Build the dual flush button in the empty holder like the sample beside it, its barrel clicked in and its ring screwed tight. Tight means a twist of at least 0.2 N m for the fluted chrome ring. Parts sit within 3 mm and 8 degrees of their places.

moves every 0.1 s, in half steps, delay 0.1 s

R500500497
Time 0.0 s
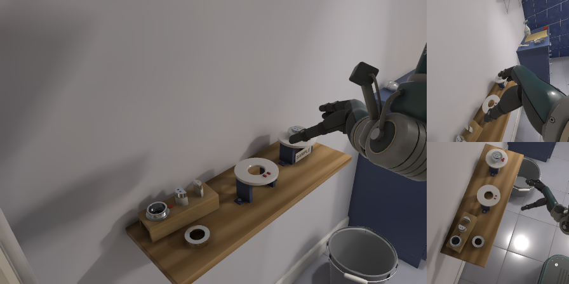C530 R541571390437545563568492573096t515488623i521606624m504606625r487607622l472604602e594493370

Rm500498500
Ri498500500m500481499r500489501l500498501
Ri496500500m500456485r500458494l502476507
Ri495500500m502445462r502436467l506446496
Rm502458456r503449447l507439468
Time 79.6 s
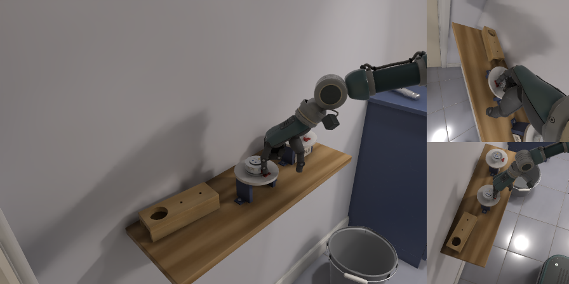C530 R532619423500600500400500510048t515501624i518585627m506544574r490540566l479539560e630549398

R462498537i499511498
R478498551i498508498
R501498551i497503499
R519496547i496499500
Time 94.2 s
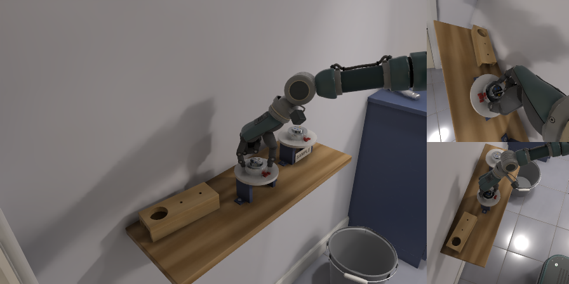C530 R521619432500600501401500511033t515514624i515580625m506544569r490540562l479539555e619553400

R500498497500524500500
R500500497500536500500m500500497r500500497l500501498
R501500498501542498500t504521497m500500497l500501498e497466498
R501500498501544498500
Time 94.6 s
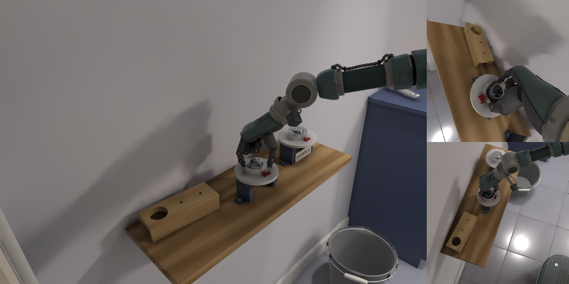C530 R521619432500600500405500532033t512514624i517580626m506544565r491540558l479540553e619549400

R501500498501544498500t506522497m500501498r499501498l500501499
R501500498498544499500
R501500498498542499500
R501500498500534500500t508522496i499477495r500502499l500501499
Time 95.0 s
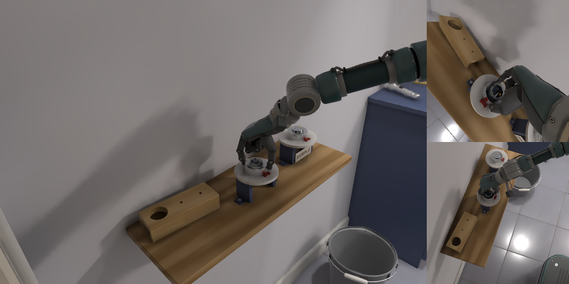C530 R521618432500600500416500554033t512514624i518579626m506545563r490541557l478541552e617544399

R501500498500524500500
R501500498500518500500t510523496
R501500498501518498500
R500498497500500500500
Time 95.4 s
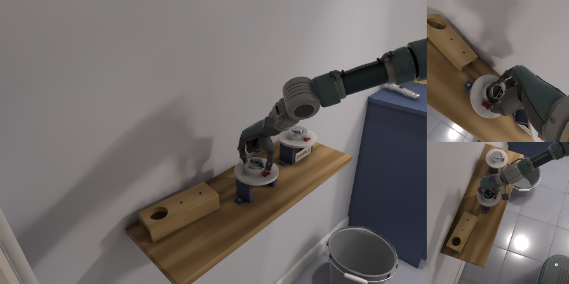C530 R520619432500600500426500567034t511513624i516579625m506545563r490543556l478542551e616543399

Rt511523496i500479496
hold
hold
Rt511523496
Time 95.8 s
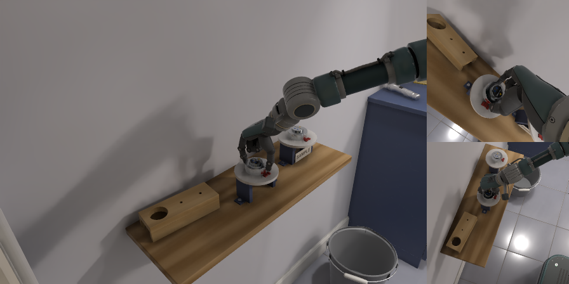C530 R520618432500600500423500564035t512512624i516579625m506545563r490543556l478542551e617544399

Rt510521497i500481497
Rt505510499i500491499
Rt500499500i500501500
R500496497
Rt501498500i500501500
Rt501498500i500501500
Rt500496500i500503500
R501492496t501492500i499510500m500499505r500500503l500498504
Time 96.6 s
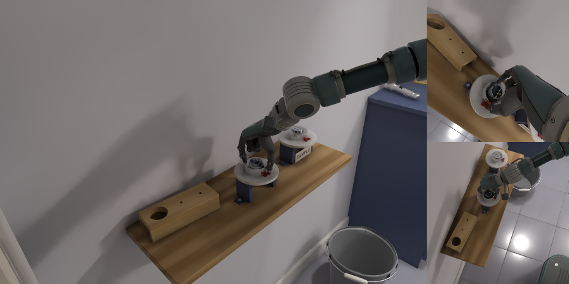C530 R521618432500600500424500565039t513509624i516582625m506545563r490543556l478542551e617544399

R501482496t502489500i500513500m500500506r500499504l500499503
R501464496506494502500t502492500i499509500m500500506r500498507l501498506
R501448496511488506500m500500506r500499504
R502438494520476510500t501499500m500499505r500501503l500500503
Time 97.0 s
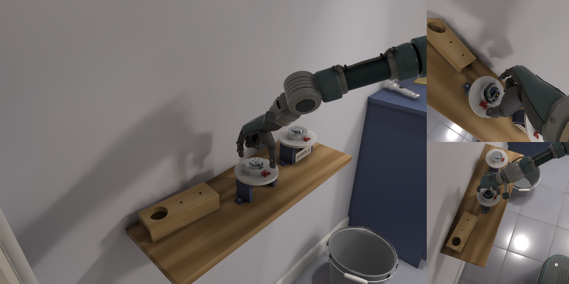C530 R521612432498600503422496562055t514499624i515594626m506544570r490541562l479540556e619542399

R502438491528464513500r500500502l500500502e545484494
R503440492532458517500r500500502l500500502
R503446492534456518500m500500501l501499502
R503456492529464515500r500499501
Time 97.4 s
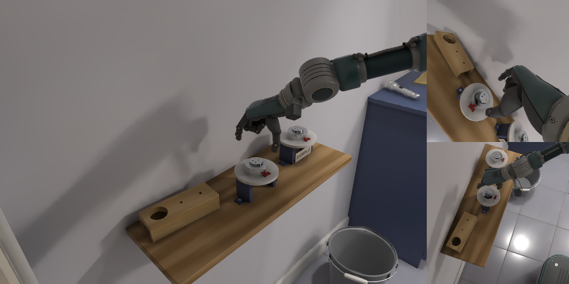C530 R521600431485596522410477537055t515499624i515594626m506543574r490541565l479539559e629540397

R502470494522474511500r500499501
R501482496511486506500r500499501
hold
R498498496502498501500
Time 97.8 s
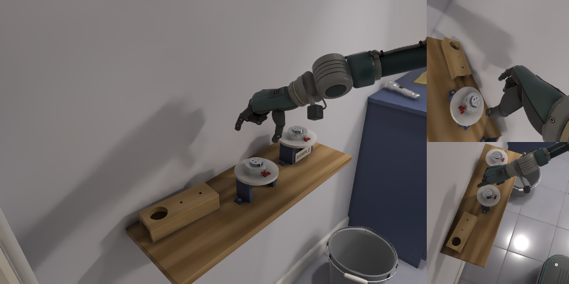C530 R521596431477593529407470522055t515499624i515594626m506543574r490540566l479539560e633540397

hold
hold
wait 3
R498500499
hold
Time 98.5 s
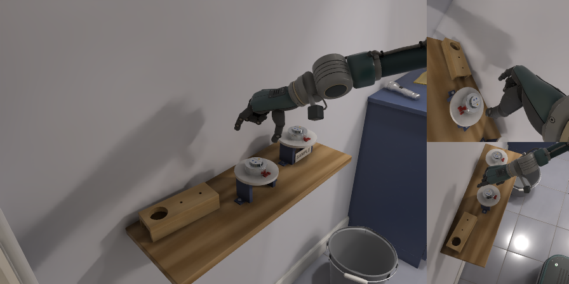C530 R521596432476593529407469522055t515499624i515594626m506543574r490540566l479539560e633540397

R497500498
hold
hold
hold
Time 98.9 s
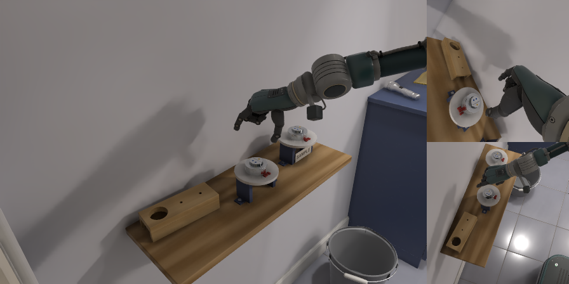C530 R520596432476593529407469522055t515499624i515594626m506543574r490540566l479539560e633540397

hold
hold
hold
hold
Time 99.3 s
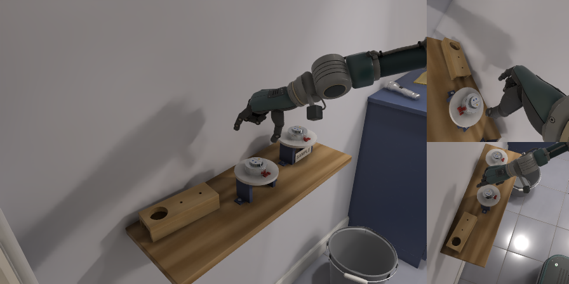C530 R520596432476593529407469522055t515499624i515594626m506543574r490540566l479539560e633540397

hold
hold
hold
hold
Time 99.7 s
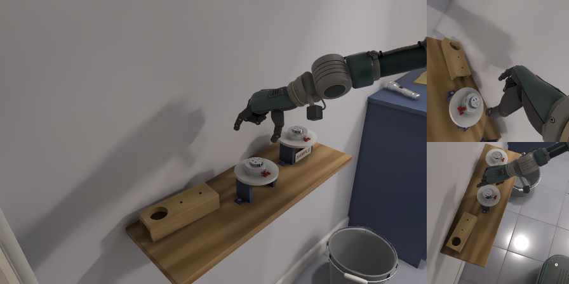C530 R520596432476593529407469522055t515499624i515594626m506543574r490540566l479539560e633540397

done
